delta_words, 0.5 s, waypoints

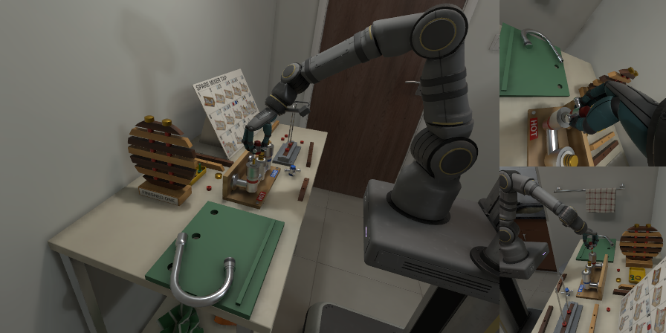R 40 329 691, 0 100 0, -92 0 -39, 15, tips 13 23 104, 20 50 105, 6 52 105. Base. Camera 493, 3 49 87, 100 -6 0

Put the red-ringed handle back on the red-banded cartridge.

R left 6 down 13 near 3 tipaway 0 close 14t502524492i498490496m499488495 B500500500
